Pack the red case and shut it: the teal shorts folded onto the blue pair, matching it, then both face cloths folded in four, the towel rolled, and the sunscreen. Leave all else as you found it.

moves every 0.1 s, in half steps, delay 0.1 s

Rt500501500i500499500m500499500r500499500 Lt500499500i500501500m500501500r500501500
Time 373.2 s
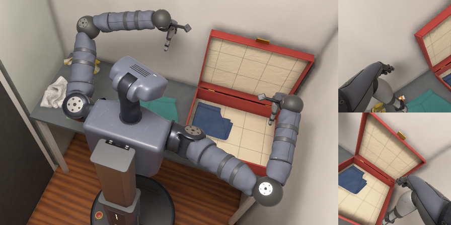C556 R627763433500600500530500595096t515488623i521606624m504606625r487607622l472604602e596736337 L520750516500600500469500405096t515512623i521394624m504394625r487393622l472396602e434725501

R489502505500496500500t500509501i500491501m500491500r500491500l500493504 L493502497t500491501i500509501m500509500r500509500l500507504
R474504515500492500500t500512501i500487501m500488500r500488500l500491505 L482504495t500488501i500513501m500512500r500512500l500509505
R455506527500486500500t500515501i500486501m500488500r500488500l501491504 L468508492t500485501i500514501m500512500r500512500l501509504
R438506536500482500500t500513500i500488500m500488500r500488500l501490504 L456510488t500487500i500512500m500512500r500512500l501510504
R428508543500478500500t500512500i500489500m500488500r500488500l500492502 L451512487t500488500i500511500m500512500r500512500l500508503
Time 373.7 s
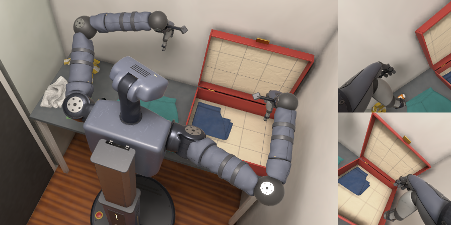C556 R618764438500600500521500598071t515505624i521588626m504591625r488591622l473593608e599737339 L514752514500600500469500405070t515495625i521412626m504409625r488408622l473407608e428726501

R426510544500476500500t500511500i500489500m500488500r500488500l500491502 L448512486t500489500i500511500m500512500r500512500l500509502
R426510544500478500500t500505500i500495500m500495500r500495500 L450514485t500495500i500505500m500505500r500505500l500505500
R428510543500478500500t500503500i500496500m500495500r500495500l500495500 L452514486t500497500i500504500m500505500r500505500l500503499
R428510543501476502500t500499500i500499500m500499500l500495500 L451512487t500501500i500501500m500501500l500504499
R428510543501476502500t500506499i500495499m500497499 L451512487t500494499i500505499m500503499l500504500
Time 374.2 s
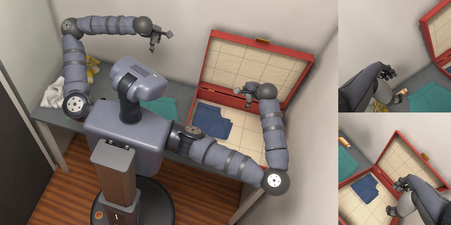C556 R598767450500600500499500600051t515514624i521578626m504580625r488579622l472582609e608741350 L500755510500600500469500405050t515486624i521422626m504420625r488421622l473417609e415730501

R431510541500480500500t500502500i500499500m500498500 L453512488t500498500i500501500m500502500
R438508536500482500500t500506500i500497500m500498500 L458510487t500494500i500503500m500502500e457504490
R442508536501482502500t500499500i500502500 L461510488t500501500i500498500
R440508537501480502500e542618640 L459510489
R434510541500478500500e522600650 L456512488
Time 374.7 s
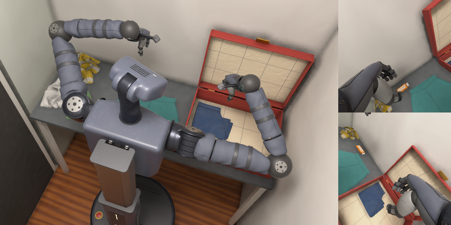C556 R580769460500600500481500598046t515517624i521577625m504578625r488578622l472580609e620761376 L488758506500600500469500405045t515483624i521423625m504423625r488421622l473420609e403732499

R427508546499478498500e508568639 L452512489
R425508542500478500500 L449512488
R437506532500480500500 L456510488
R456506524500486500500 L471506488
R480504513 L487504492
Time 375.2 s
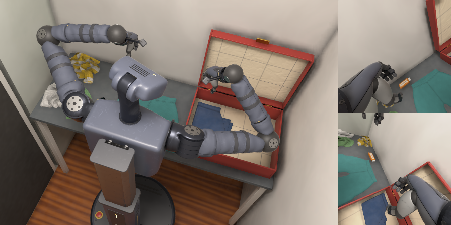C556 R563771470500600500463500593047t515516624i521578625m504578625r488578622l472580609e619772406 L476761503500600500469500405047t515484624i521422625m504423625r488421622l473420609e392736495

R495502503
hold
R500500500500498500500
hold
hold
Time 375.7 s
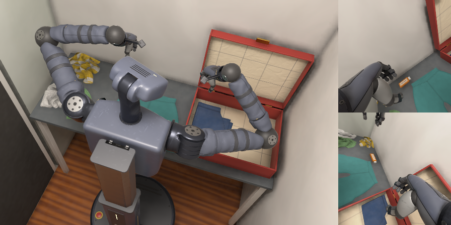C556 R562771470500600500462500592047t515516624i521578625m504578625r488578622l472580609e619773407 L476761503500600500469500405047t515484624i521422625m504423625r488421622l473420609e392736494

R488504510500502500500 L494506499500506500500
R472510523 L488516496500512500500
R456516539500504500500 L480526494500518500500
R444520549500504500500 L473534492500524500500
R439522552500504500500 L470538491499528498500
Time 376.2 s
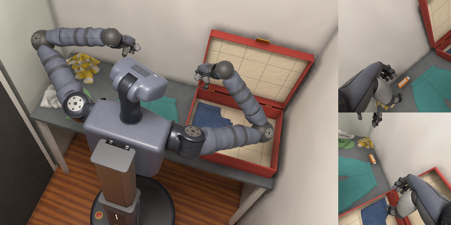C556 R554775478500600500464500593047t515516624i521578625m504578625r488578622l472580609e615775419 L472767502500600500457500410047t515484624i521422625m504423625r488421622l473420609e384741491

R439522552502506499500 L472536490499528498500
R440522551503506501500 L472534490500528500500
R442522550501504502500 L473536489500528500500
R440524551501504502500 L473536489500526500500
R442522550500504500500 L475534490500526500500
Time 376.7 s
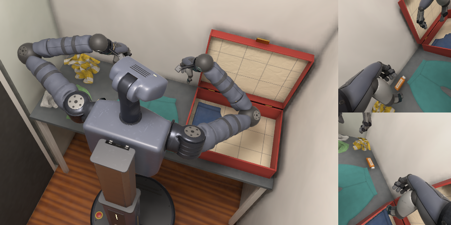C556 R537781492500600500468500595047t515516624i521578625m504578625r488578622l472580609e604778438 L465777499500600500435500424047t515484624i521422625m504423625r488421622l473420609e371751481

R454518542500504500500 L478528493500522500500
R467512529 L484520494499514498500
R484506513503502501500 L492510496499508498500
R497502502
L502500499
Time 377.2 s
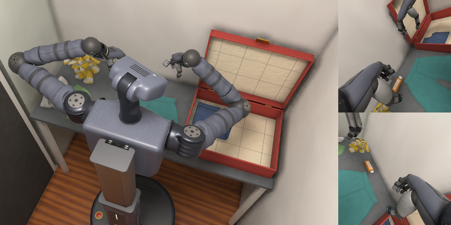C556 R529784499500600500471500596047t515516624i521578625m504578625r488578622l472580609e598779445 L461781498501600500426500433047t515484624i521422625m504423625r488421622l473420609e365754474

hold
B500500499
B499500493
B498500481
R503500498 B497500466
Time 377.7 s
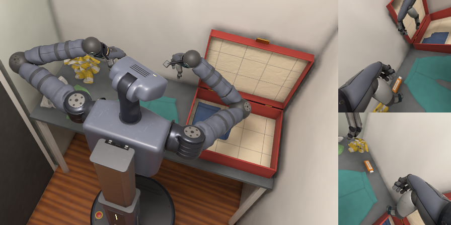C556 R532784498500600500473500596047t515516624i521578625m504578625r488578622l472580609e599779442 L463781498501600500424500434047t515484624i521422625m504423625r488421622l473420609e367754476

L504500499 B496500453
B495500443
R503500498 B494500435
L502498499 B494500430
B494500427
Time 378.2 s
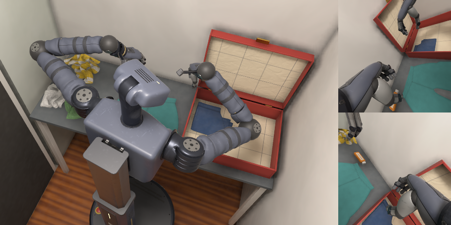C556 R553784481500600500495500600047t515516624i521578625m504578625r488578622l472580609e606779412 L486781496501600499412500453047t515484624i521422625m504423625r488421622l473420609e387754497

B493501426
B493501427
L499500498 B494500433
B495500441
B496500451
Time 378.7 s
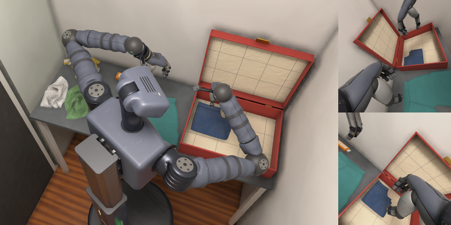C556 R572784455500600501521499598047t515516624i521578625m504578625r488578622l472580609e606779375 L512781488500600499403500477047t515484624i521422625m504423625r488421622l473420609e416754514

R499500503 B497500462
R499500503 L498500501 B498500475
L497500502 B498500488
R498498504 B492500498
B479500501
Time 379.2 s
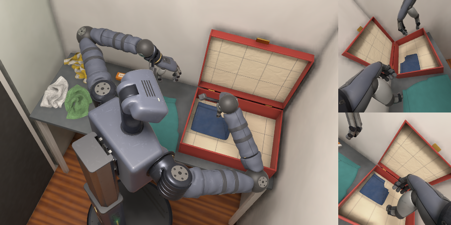C556 R577784446500600500529500596047t515516624i521578625m504578625r488578622l472580609e603779363 L519781484500600499401500485047t515484624i521422625m504423625r488421622l473420609e425754517

B464500501
L490496492502500499500 B453500500
B448500500
B450500499
B458500499
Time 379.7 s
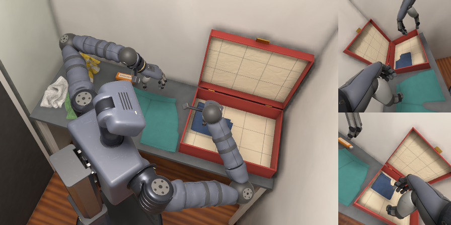C556 R556783431500600501529499596047t515516624i521578625m504578625r488578622l472580609e584779349 L498781468501600500401501485047t515484624i521422625m504423625r488421622l473420609e406754502

B472500500
B488500501
B498500507
B500500519
B498500534
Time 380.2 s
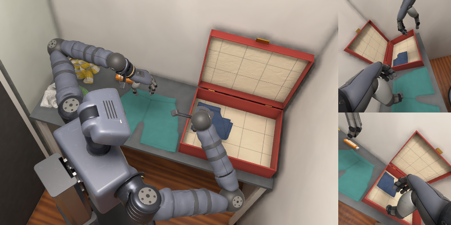C556 R551784429500600501527500596047t515516624i521578625m504578625r488578622l472580609e578779347 L492782465500600500401500483047t515484624i521422625m504423625r488421622l473420609e397754496

R493498500 L492498498 B496500547
B495500557
R493498500 L494498499 B494500564
L501500502 B493500570
B493500573
